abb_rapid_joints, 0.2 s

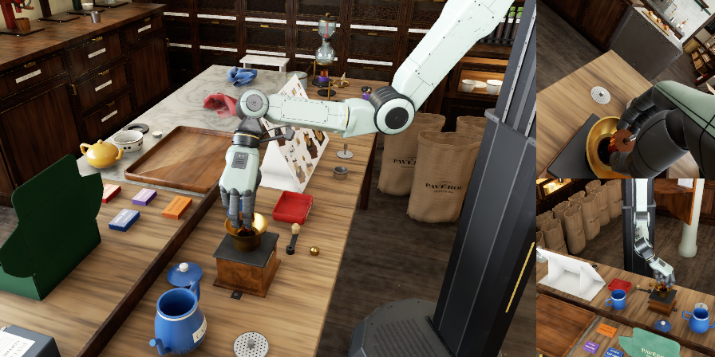R joints 6 27 74 34 -86 -67, 677 58 186, 1 -1 -100, 45 89 0, 31, tips 20 30 149, 31 80 150, 7 81 150, -13 51 67. Torso joints 837. Base. Camera 821 919 817, -19 -83 -52, -97 22 0
MoveAbsJ [6.1,27.1,73.9,34.0,-86.3,-67.0], vmax, fine, tool0;
g_MoveTo 30.8;
Set_thumb [20.1,30.5,148.5];
Set_index [30.8,80.2,149.7];
Set_middle [7.5,80.6,149.5];
Set_ring [-13.4,51.1,67.0];
Set_torso [837.0];
Set_base [0.0,0.0,0.0];

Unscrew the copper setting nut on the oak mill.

MoveAbsJ [6.4,34.7,61.0,37.1,-93.7,-85.2], vmax, fine, tool0;
g_MoveTo 15.9;
Set_thumb [18.0,46.5,144.5];
Set_index [29.7,73.0,147.9];
Set_middle [8.4,73.6,147.5];
Set_ring [-13.4,52.1,67.0];
Set_base [-0.2,0.0,0.0];
